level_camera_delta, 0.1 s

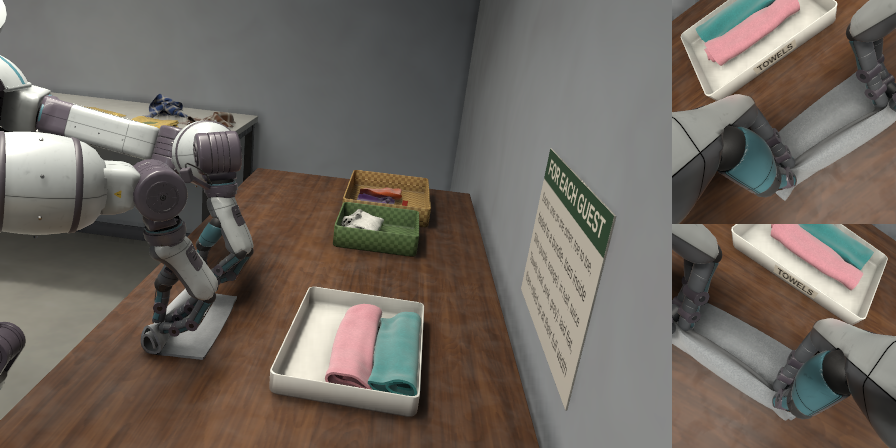R -244 544 978, -44 89 14, 89 45 -5, 0, tips 22 45 154, 30 65 155, 6 63 154. L -213 543 1155, -46 89 1, -86 -45 25, 0, tips 21 -41 155, 29 -62 155, 6 -61 154. Base. Camera 1402, 3 33 94, 100 -9 0

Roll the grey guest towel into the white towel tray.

R511505499504499510500t501518494i499488495m500497498 L510505499499501511500t501480494i499510497m501504498 B500500500
